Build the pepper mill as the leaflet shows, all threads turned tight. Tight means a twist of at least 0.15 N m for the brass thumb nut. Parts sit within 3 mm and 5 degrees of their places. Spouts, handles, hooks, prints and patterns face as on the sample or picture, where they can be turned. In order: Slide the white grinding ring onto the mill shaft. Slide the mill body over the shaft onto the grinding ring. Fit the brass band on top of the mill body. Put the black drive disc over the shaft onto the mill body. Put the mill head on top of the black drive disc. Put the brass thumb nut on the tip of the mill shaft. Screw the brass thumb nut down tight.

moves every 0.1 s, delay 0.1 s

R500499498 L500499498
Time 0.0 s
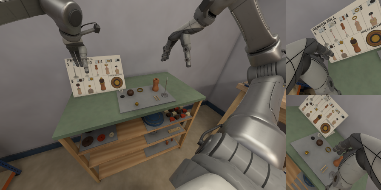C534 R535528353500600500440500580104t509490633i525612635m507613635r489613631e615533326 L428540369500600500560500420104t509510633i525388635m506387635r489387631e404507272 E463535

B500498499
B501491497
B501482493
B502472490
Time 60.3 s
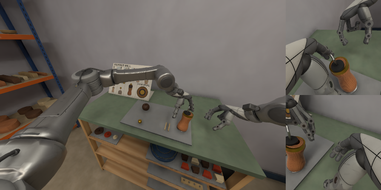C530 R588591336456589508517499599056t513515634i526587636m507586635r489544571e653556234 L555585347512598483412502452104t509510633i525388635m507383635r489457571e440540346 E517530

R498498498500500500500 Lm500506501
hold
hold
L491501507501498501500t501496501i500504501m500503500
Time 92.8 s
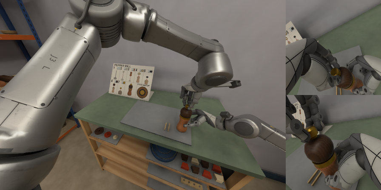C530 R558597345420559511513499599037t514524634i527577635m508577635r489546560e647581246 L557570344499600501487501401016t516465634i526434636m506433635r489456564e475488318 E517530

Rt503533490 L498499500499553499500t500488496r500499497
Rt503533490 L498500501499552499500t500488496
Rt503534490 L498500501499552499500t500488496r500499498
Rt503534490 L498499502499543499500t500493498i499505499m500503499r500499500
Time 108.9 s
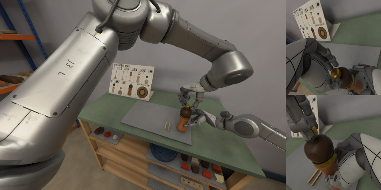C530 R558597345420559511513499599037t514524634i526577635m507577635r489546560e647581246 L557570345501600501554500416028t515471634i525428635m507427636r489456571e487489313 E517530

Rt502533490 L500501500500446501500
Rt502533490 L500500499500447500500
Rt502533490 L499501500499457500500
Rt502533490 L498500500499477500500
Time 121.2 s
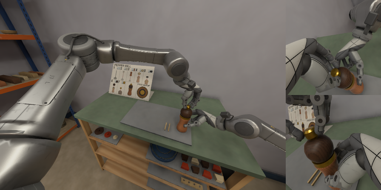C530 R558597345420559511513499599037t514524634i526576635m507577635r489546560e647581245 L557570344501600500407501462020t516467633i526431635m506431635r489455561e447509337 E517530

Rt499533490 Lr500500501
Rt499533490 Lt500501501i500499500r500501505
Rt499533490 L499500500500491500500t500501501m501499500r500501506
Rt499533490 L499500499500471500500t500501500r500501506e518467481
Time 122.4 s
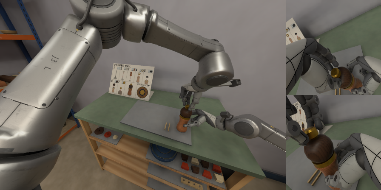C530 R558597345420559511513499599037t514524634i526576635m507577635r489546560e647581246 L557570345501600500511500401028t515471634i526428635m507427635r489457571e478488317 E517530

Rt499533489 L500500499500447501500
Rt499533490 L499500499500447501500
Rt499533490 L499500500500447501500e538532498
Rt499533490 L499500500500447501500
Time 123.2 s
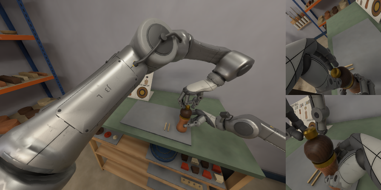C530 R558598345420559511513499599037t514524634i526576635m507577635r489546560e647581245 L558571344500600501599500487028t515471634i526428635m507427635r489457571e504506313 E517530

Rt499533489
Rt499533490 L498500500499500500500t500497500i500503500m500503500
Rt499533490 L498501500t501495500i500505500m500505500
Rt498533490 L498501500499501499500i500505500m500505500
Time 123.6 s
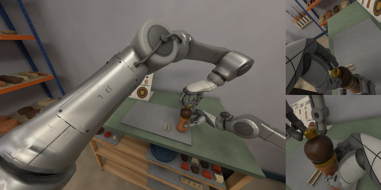C530 R558598345420559511513499599037t514524634i526576635m507577635r489546560e647581246 L557571344499600500599501488027t515471634i526428635m507428635r489457571e504506314 E517530

Rt498533490 Lt501496500i500505500m500505500
Rt498533490 L498500499500510499500t500499500i500501500m500501500
Rt498533490 L499500499500529500500t500493498i499503499m500503498r500500498
Rt498533489 L499500499500545500500t501488496i499505498m500505497r500500497e483473493
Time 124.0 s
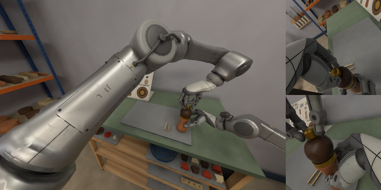C530 R558598345420559511513499599037t514524634i526576635m507577635r489546560e647581245 L557571345500600500598500483019t516467634i526433636m507432636r489457571e503505314 E517530

Rt498533489 L498499499500552500500t501487496i499506498r500500497
Rt498533490 L498498499500553500500t501487496i499507498m500506498r500500497
Rt498533490 L498498500500553500500t501487496r500500497
Rt498533490 L498498500500552499500t501487496r500500497
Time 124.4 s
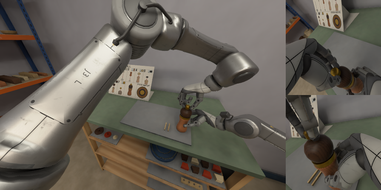C530 R558597345420559511513499599037t514524634i526576635m507577635r489546560e647581246 L557571344499600499565500424016t516465634i526433635m507433635r489457568e493493313 E517530

Rt498533490 L498498499500552499500t501487496r500499497e456489514
Rt498533490 L498498499500552499500t501487497m499506498r500499497
Rt498533489 L498498499500553499500t501488497r500499497
Rt498533489 L498499500499553499500t500488497e449515528
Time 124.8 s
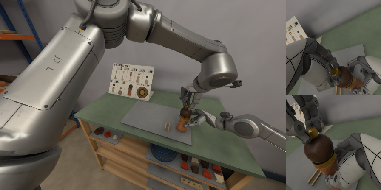C530 R558597345420559511513499599037t514524634i526576635m507577635r489546560e647581246 L557571344499600500496500400016t516465634i526433635m507433635r489456563e475488318 E517530

Rt498533489 L498499500499552499500t500488496r500499498
Rt498533489 L499499500499552499500t500488496
Rt498533490 L498499501499553499500t500488496r500498499
Rt498533490 L498499502499543499500t500493498i499504499m500504499r500499500
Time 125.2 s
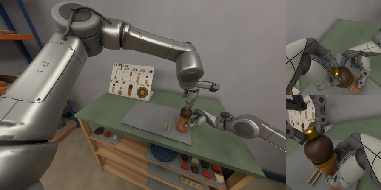C530 R558597345420559511513499599037t514524634i526576635m507577635r489546560e647581245 L557571344498600501429499429016t516465634i526433635m506432635r489455561e456496329 E517530

Rt498533490 L498499502499523499500t500499500i500501500m500501500r500501501
Rt498533489 L500498500499507499500t500501500i500499500m500499500
Rt498533489
Rt498533490 Li500499500m500499500
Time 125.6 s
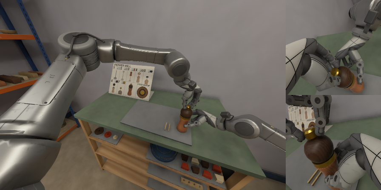C530 R558597344420559511513499599037t514524634i526576635m507577635r489546560e647581245 L557571344499600501407500462019t516467634i526432636m506432636r489455561e448508337 E517530

Rt498533490 L498500500t500500499i500498500m500498500
Rt498533490 Lt500503500i500496500m500496500
Rt498533490 Lt499504500
Rt498533490 Lr500500501
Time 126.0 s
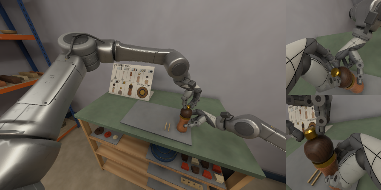C530 R558597345420559511513499599037t514524634i526576635m507577635r489546560e647581245 L557571344499600500408500462023t516468634i526429636m506429635r489455561e448509337 E517530

Rt498533490 Lr500501505
Rt498533490 L499500500500491500500r500501506
Rt498533489 L499500499500471500500r500501506e518467481
Rt498533489 L500499498500455500500r500501505
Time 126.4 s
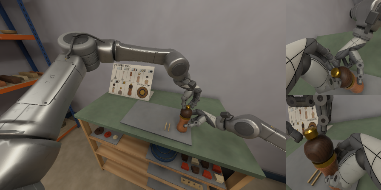C530 R558597344420559511513499599037t514524634i526576635m507577635r489546560e647581245 L557571344499600500409499458028t515471634i526427636m506427635r489456566e448508336 E517530

Rt498533489 L501498498501448500500
Rt498533490 L500499500501446501500
Rt498533490 L499499501501446501500e554477469
Rt498533490 L499499500501446501500
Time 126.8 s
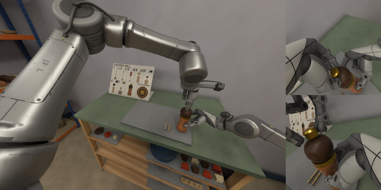C530 R558597345420559511513499599037t514524634i526576635m507577635r489546560e647581246 L557571344500600499456499410028t515471634i526427636m506427635r489457571e463491325 E517530

Rt498533490 L500498499501447501500
Rt498533489 L500499499501447501500
Rt497533489 L499500500501447501500e549513484
Rt497533490 L500500500500446501500
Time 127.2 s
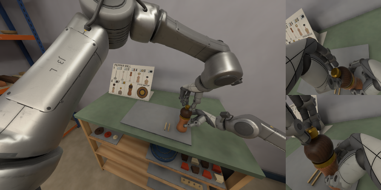C530 R558597345420559511513499599037t514524634i526576635m507577635r489546560e647581246 L557571344500600499529499404028t515471634i526427636m506427635r489457571e483489315 E517530

Rt497533490 L500499500500447500500
Rt497533490 L499500500500447500500
Rt497533490 L499500500500447501500
Rt497533490 L499500499500456501500t500498500i500504500m501503500
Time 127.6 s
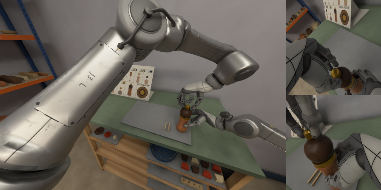C530 R558597345420559511513499599037t514524634i526576635m507577635r489546560e647581246 L557571345501600500587499450028t515471634i526427636m506427635r489457571e498498312 E517530

Rt497533489 L499501499500476500500t501496500i500506500m501505500
Rt497533489 Li500506500m500505500
Rt497533489 Lt501496501i500504500m500505500
Rt497533490 L499499499499511500500i500501500
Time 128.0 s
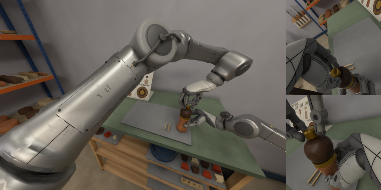C530 R558597345420559511513499599037t514524634i526576635m507577635r489546560e647581245 L557571345500600500599500488020t515468634i526432636m507431636r489457571e503505314 E517530

Rt497533490 L500500499499530500500t500497499i499503499m500502499e492482493
Rt497533490 L499500499500546500500t501492497i499506498m500504498r500499498
Rt497533490 L498499499500552500500t500493497r500500497
Rt497533490 L498499499500553500500t501490497i499507498m500504498r500500497
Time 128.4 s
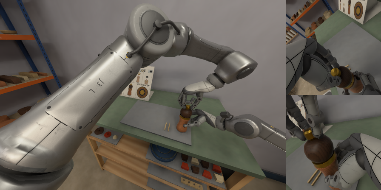C530 R558597345420559511513499599037t514524634i526576635m507577635r489546560e647581245 L557571344500600499588500453018t516467634i526433636m507433635r489457570e500498312 E517530

Rt497533490 L499498499500552499500t501488497i499508498m499505498r500500497
Rt497533489 L499498499500552499500t501488497r500500497e460482509
Rt497533489 L499498499500552499500t501488496r500499497
Rt497533489 L498498499500553499500t500488496i498508497r500499497
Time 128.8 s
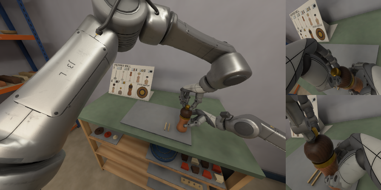C530 R558597345420559511513499599037t514524634i526576635m507577635r489546560e647581245 L557571344499600499533500406016t516466634i526434636m506434635r489457566e485489314 E517530

Rt497533490 L498499500500552499500t500489496r500499497
Rt497533490 L498499500500552499500t500489497r500499497e450514527
Rt497533490 L498498500499552500500t500489497
Rt497533489 L498498500499552500500t500489497r500499498
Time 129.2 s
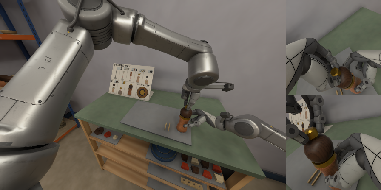C530 R558597345420559511513499599037t514523634i526576635m507576635r489546560e647581245 L557571344499600500460500408016t516466633i526434635m506434635r489455562e465490323 E517530

Rt497533489 L498499500499552499500t500489497r500498499
Rt497533489i498483495 L498499501499543498500t500494499i499505499m500503499r500499500
Rt497533489 L498499501499524498500t500499500i500501500m500501500r500501501
Rt497533489 Lt500501500i500499500m500499500
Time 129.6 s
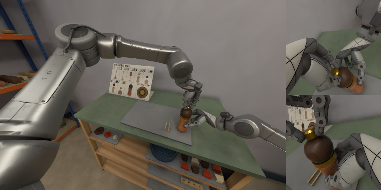C530 R558597344420559511513499599037t514523634i526576635m507576635r489546560e647581245 L557571344499600502410500456016t516466634i525434636m506433635r489453560e449506335 E517530

Rt497534489
Rt497533490 Lt500501500i500500499m500499500
Rt497533490 Lt500501500i500499500m500499500
Rt497533490 Lt499504500i500496500m500496500
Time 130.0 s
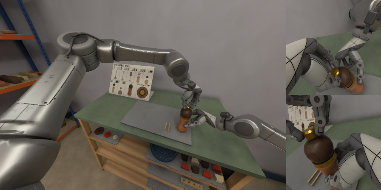C530 R558598345420559511513499599037t514523634i526576635m507576635r489546560e647581245 L557571344500600501407500462020t516468634i526432635m506432635r489455561e448508337 E517530

Rt497533490
Rt497533490 Lt500502500i500496500m500497500r500501502
Rt497533489 Li500498500r500501506
Rt497533489 Lm501499500
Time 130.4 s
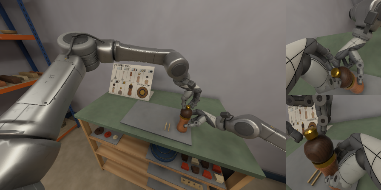C530 R558598345420559511513499599037t514523634i526576635m507576635r489546560e647581245 L557571344500600501407500462027t515471634i526427636m506428635r489456563e448509337 E517530

Rt497533490 Lt500501500r500501506
Rt497533490 Lr500501504
Rt497533490 Lr500500503
Rt496533490
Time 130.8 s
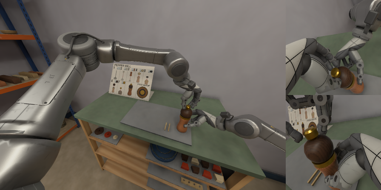C530 R558598345420559511513499599037t514523634i526576635m507576635r489546560e647581245 L557571344500600501407500462028t515471634i526427636m507427635r489457570e448509337 E517530

Rt496533490 L499499500500490501500
Rt496533489 L499499499499470501500e520466480
Rt496534489 L500499498500453500500
Rt496534489 L501498498501445500500
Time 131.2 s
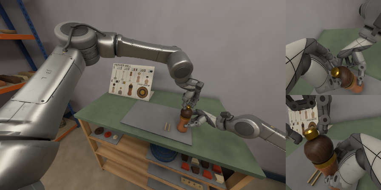C530 R558597344420559511513500599037t514523634i526576635m507576635r489546560e648581245 L557571344499600499421499439028t515472634i526427636m507427635r489456571e451503333 E517530

Rt496534489 L500498500501443500500e554466465
Rt496533489 L500499501501442501500
Rt496533489 L499499500501442501500
Rt496533489 L500499499501442501500
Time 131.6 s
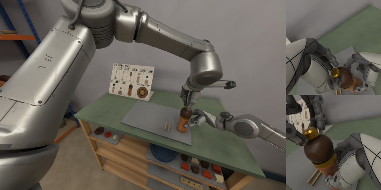C530 R558598345420559511513499599037t514523634i526576635m507576635r489546560e647581246 L557571344500600499488499401028t515472634i526427636m507427635r489456571e470488320 E517530

Rt496533490 L500499500501442501500e555510480
Rt496533490 L500500500501443501500
Rt496533490 L499500500500443501500
Rt496533489 L499500500500443501500
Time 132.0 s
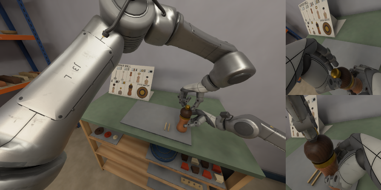C529 R558598345420559511513499599037t514523634i526576635m507576635r489546560e647581246 L557571345500600500564499423028t515472634i526427636m507427635r489456571e490491312 E517530

Rt496533489 L499500499500451501500
Rt496533490 L499500498500472501500
Rt496533490 L499500499500490500500
Rt496533490
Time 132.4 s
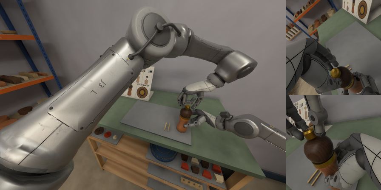C530 R558598345420559511513500599037t514523634i526576635m507576635r489546560e647581245 L557571344500600500595500468028t515472634i526427636m507427635r489456571e501501312 E517530

Rt496534489m500485495
Rt496533490 Lt500498501i500504500m500503500
Rt496533490 L498500500t501495501i500507500m500507500
R498504499t496532490 L498501500500501500500t501492500m500505500
Rt496532490 Lt501494500i500506500m500506500
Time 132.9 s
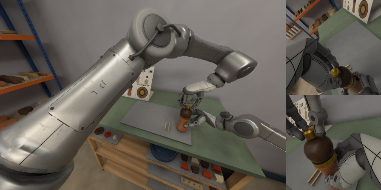C530 R558598345420559511513500599037t514523634i526576635m508576635r489546560e647581246 L557571345500600500595500469023t515470635i526430636m507430636r489456571e502502312 E517530

R498505499t496532490i498484495 L499500500t500496499i500503499m500503499
Rt496532490 L499500500500501500500t501484495i499508497m500508496r500500498
Rt496532490 L499500500500506500500t503473489i497513495m499513493r500500497
Rt496532490 L499500500500518500500t504468486i497515494m499516492r500500497e494489496
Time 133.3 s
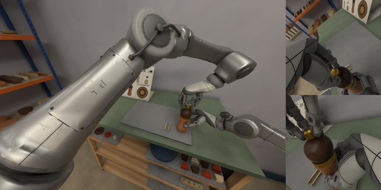C530 R558598345420559511513500599037t514523634i526576635m508577635r489546560e647581246 L557571345500600500594500467016t516466634i526434635m507433635r489456570e502502313 E517530

Rt496532490 L499499500500528499500t503469487r500500497
R498504499t496532490 L499499499500533500500t503469487i498516494r500500497
Rt496532490 L499499500500534500500t503469487r500499497
Rt496532490m498485495 L499499500500533500500t503470487r500499497
